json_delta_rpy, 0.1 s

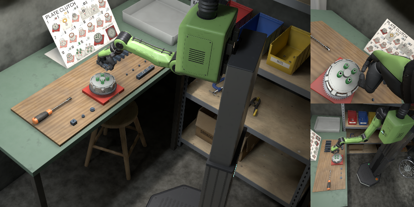R 559 -222 980, -5 4 -100, 97 -25 -6, 0, tips 18 35 106, 19 56 108, 6 44 66, -10 42 58. Base. Camera -223 1238 2317, 24 -68 -69, -93 -37 4

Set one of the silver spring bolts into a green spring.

{"arm": {"position": {"x": 3.8, "y": 4.5, "z": 3.2}, "rotation": {"roll": 0.1, "pitch": -0.2, "yaw": 0.8}}}
